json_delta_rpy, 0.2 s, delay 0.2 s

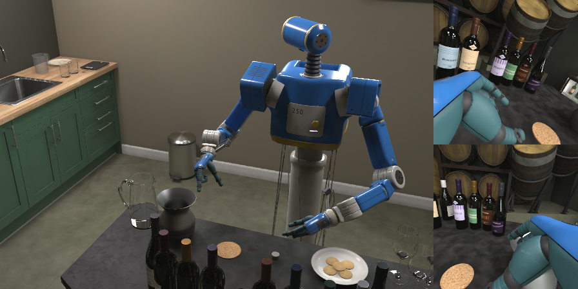R 463 -304 192, 42 49 -76, 86 -47 18, 72, tips 15 -12 123, 16 105 124, 6 44 74. L 579 37 151, -8 -88 -48, -99 13 -7, 31, tips 15 -15 125, 15 -78 125, 6 -44 73. Base. Camera 1914 236 1127, -85 -30 -44, -33 94 0

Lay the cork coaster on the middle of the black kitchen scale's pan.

{"right": {"position": {"x": 12.2, "y": 15.0, "z": -14.2}, "rotation": {"roll": -5.5, "pitch": 3.4, "yaw": 4.0}, "grip": 0.74}, "left": {"position": {"x": -1.9, "y": 0.2, "z": -10.5}, "rotation": {"roll": 4.2, "pitch": 0.0, "yaw": -1.4}, "grip": 0.39, "thumb": {"thumb_x": -0.1, "thumb_y": 5.1, "thumb_z": 0.2}, "index": {"index_x": 0.0, "index_y": -5.7, "index_z": 0.2}, "middle": {"middle_x": 0.0, "middle_y": -0.1, "middle_z": 2.0}}}
